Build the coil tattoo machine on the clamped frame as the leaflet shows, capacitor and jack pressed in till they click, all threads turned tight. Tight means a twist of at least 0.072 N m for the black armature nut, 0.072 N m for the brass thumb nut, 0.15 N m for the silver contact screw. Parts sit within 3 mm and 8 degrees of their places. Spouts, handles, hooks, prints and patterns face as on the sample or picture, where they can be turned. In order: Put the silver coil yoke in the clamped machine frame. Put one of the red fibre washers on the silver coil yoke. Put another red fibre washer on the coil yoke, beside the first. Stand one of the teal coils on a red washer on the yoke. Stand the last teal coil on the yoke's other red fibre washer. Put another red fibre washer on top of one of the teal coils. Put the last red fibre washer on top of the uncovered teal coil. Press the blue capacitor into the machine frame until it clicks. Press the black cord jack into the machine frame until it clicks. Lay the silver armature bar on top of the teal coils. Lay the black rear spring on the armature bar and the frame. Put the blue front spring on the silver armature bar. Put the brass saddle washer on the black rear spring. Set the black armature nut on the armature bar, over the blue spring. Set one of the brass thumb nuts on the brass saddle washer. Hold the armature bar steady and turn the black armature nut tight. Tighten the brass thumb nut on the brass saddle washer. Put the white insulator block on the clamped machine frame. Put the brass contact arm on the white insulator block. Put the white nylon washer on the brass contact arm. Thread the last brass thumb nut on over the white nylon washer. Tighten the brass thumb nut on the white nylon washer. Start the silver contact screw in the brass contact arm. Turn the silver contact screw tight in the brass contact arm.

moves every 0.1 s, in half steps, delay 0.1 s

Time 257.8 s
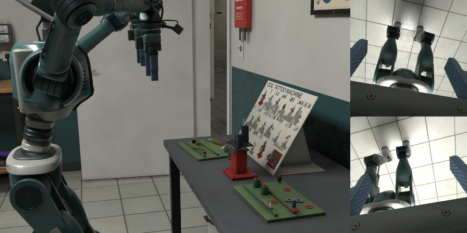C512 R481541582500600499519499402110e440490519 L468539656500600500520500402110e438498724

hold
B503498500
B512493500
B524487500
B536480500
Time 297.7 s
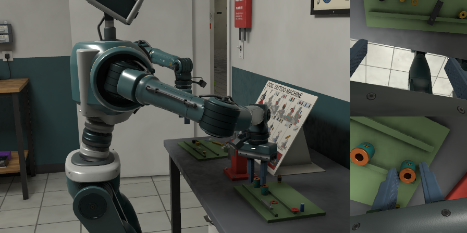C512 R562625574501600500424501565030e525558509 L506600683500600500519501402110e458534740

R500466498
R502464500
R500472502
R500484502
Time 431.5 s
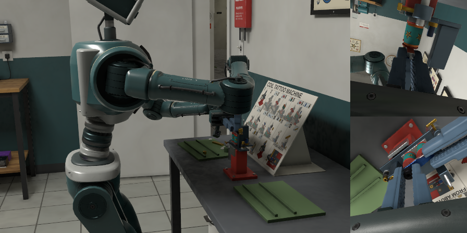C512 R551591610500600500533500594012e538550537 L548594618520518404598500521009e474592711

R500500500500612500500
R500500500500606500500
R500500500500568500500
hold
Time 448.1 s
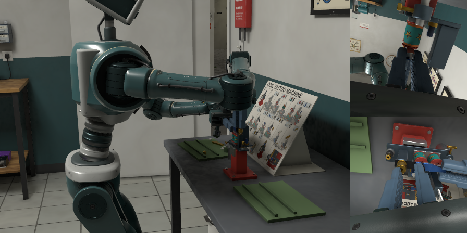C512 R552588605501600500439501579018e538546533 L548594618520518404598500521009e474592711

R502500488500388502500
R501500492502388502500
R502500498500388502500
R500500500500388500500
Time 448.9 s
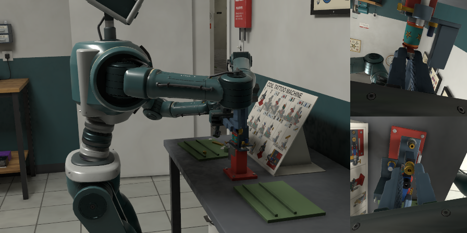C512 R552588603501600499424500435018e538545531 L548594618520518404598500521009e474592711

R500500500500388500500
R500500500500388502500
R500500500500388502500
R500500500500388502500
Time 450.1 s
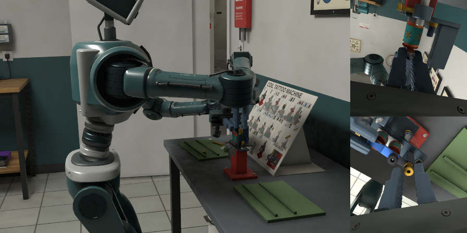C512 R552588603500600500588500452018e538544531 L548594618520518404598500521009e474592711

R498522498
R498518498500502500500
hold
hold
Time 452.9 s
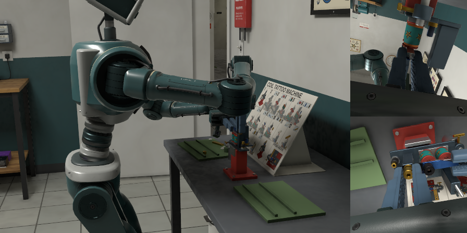C512 R552591603500600500495500600012e537550531 L548594618520518404598500521009e474592711

R500500498498614500500
R500500498498616500500
R500500498498614500500
R500500498498608500500
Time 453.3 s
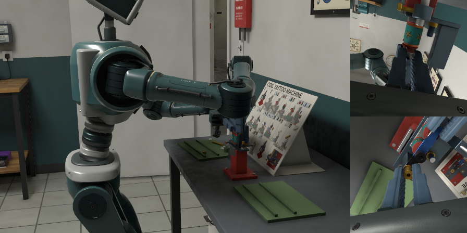C512 R552591603500600500562500578012e537551531 L548594618520518404598500521009e474592711

R500500498498568500500
hold
hold
hold
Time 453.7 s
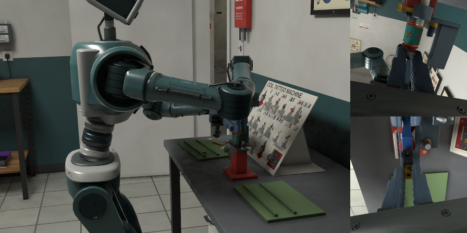C512 R552591603500600500593500538012e537552531 L548594618520518404598500521009e474592711

R500500500500500500510
R500496500498500500506
R500488500e502484498
R500480500500492500500e504466499
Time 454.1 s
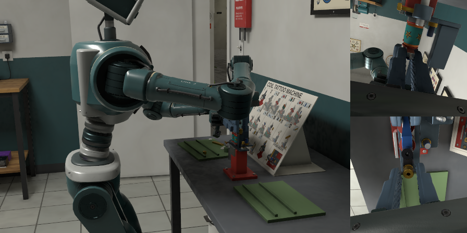C512 R552590603500600500593500538022e537551531 L548594618520518404598500521009e474592711

R500484500500454500500e503468494
R500492500500414500500e502482500
R500498500500392502500e500494498
R500500500500388502500
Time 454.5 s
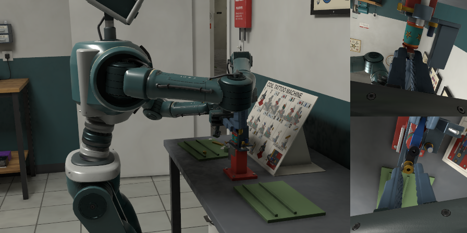C512 R552588603500600500569500572018e537547531 L548594618520518404598500521009e474592711

R500502500502388500500
R500500502502386500500
R500500500500386500500
R500500500500386500500
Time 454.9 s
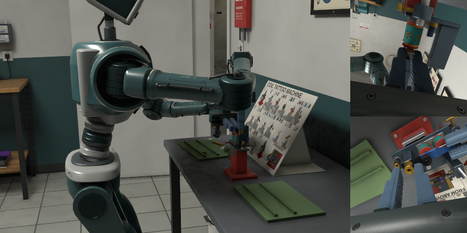C512 R552588603500600500495500600018e537546530 L548594618520518404598500521009e474592711

R500500500500386502500
R500500500500386502500
R500500500500386500500
R500500500502386500500
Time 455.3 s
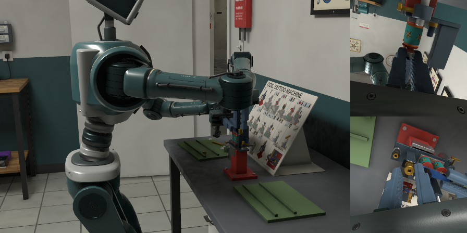C512 R552588603500600500423500563018e538546531 L548594618520518404598500521009e474592711

R500502500502386500500
R500506500500386502500
R500502500500386500500
R500496500500388500500
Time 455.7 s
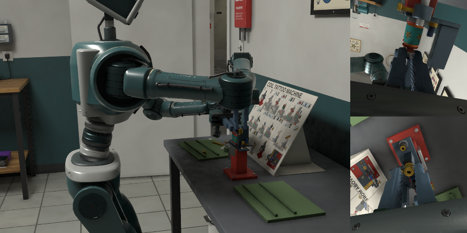C512 R552589603500600500403500476018e537545530 L548594618520518404598500521009e474592711

R500494500500388500500
R500498500500386502500
R500500500500386502500
R500500500500388502500
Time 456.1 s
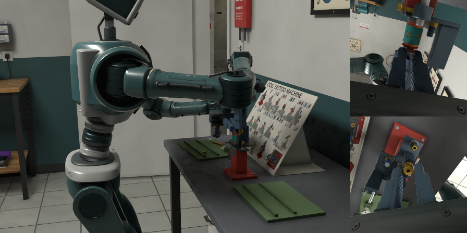C512 R552588603500600500443500418018e537545530 L548594618520518404598500521009e474592711

R500500500500388502500
R500500500502386502500
R500500500502386500500
R500500500500388500500
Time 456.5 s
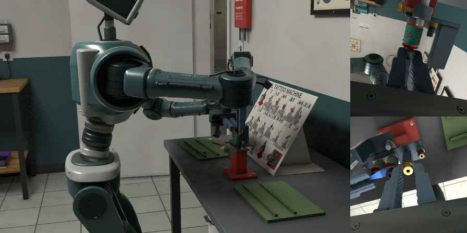C512 R552588603500600500531500405018e537544530 L548594618520518404598500521009e474592711

R500502500500386500500
R500502500500394502500
R500512500500432500500
R500520500500474500500
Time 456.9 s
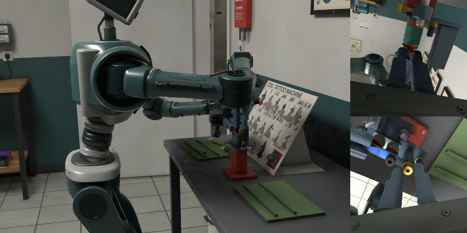C512 R552588603500600500583500445018e537544530 L548594618520518404598500521009e474592711

R498516500
R500506500
hold
hold
R500500502500502500482
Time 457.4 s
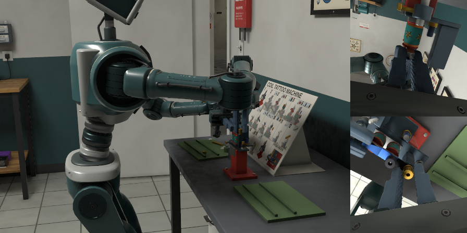C512 R552591603500600500586500449018e537546530 L548594618520518404598500521009e474592711

R500500502500510500500
R500500502500546498500
R500500500500586498500
R500500500500608500500
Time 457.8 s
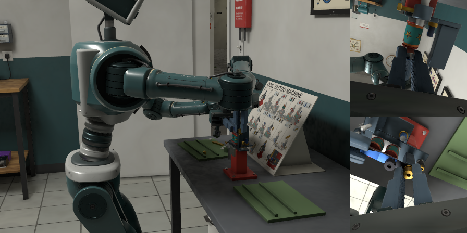C512 R552591603500600500572500431012e537546530 L548594618520518404598500521009e474592711

R500500500500612500500
R500500500500614498500
R500500500500614498500e500496500
R500500500500614500500
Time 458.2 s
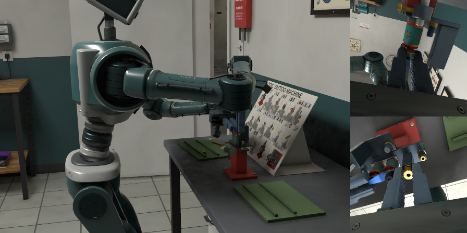C512 R552591603500600500489500401012e537546530 L548594618520518404598500521009e474592711

R500500500500614500500
R500500500500614500500
R500500500500612500500
R500500500500614500500
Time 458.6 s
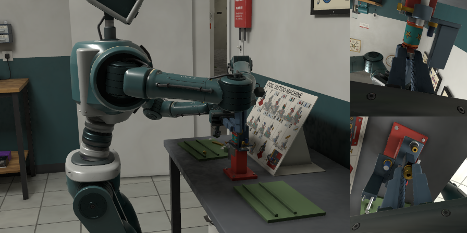C512 R552591603500600500426500433012e537547530 L548594618520518404598500521009e474592711

R500500500500612500500
R500500500500612498500
R500500500498612500500
R500500500500614500500
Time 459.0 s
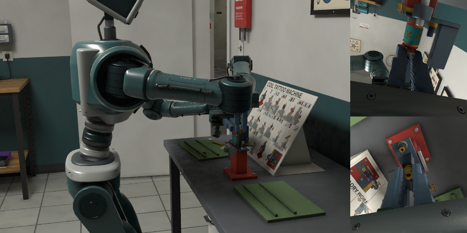C512 R552591603500600500402500518012e537548531 L548594618520518404598500521009e474592711

R500500500500616500500
R500500500500614498500
R500500500500614500500
R500500500500614500500e501498504
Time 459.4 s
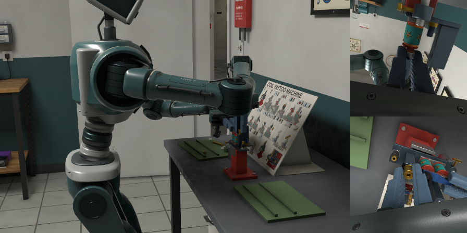C512 R552591603500600500439500579012e537549531 L548594618520518404598500521009e474592711

R500500500500612500500
R500500500498612500500
R500500500498614500500
R500500500500614500500
